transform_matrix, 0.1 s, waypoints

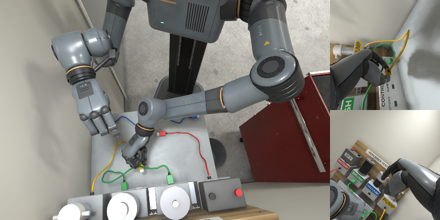R 584 -56 345, 44 39 -81, 61 53 59, 7, tips 17 30 124, 25 63 125, 6 44 75, -13 40 67. L 631 2 106, 49 43 -76, -73 67 -10, 5, tips 16 -32 123, 25 -62 125, 6 -45 63, -14 -43 57. Base. Camera 656 113 792, -35 -12 -93, -32 95 -1
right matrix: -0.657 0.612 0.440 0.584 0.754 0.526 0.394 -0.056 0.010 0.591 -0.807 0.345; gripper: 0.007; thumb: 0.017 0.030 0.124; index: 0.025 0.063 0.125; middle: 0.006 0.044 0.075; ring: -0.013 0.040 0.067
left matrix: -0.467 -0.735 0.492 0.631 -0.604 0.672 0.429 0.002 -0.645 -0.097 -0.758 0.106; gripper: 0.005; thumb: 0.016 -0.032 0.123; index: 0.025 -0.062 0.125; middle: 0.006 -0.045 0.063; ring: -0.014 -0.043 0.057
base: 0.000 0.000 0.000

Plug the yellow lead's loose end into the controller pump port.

right matrix: -0.659 0.610 0.441 0.585 0.753 0.529 0.392 -0.056 0.006 0.590 -0.807 0.345; gripper: 0.008; thumb: 0.017 0.029 0.124
left matrix: -0.539 -0.648 0.539 0.637 -0.562 0.753 0.342 0.025 -0.627 -0.118 -0.770 0.105; gripper: 0.000; thumb: 0.020 -0.052 0.117; index: 0.023 -0.042 0.117; middle: 0.006 -0.045 0.064; ring: -0.013 -0.043 0.057
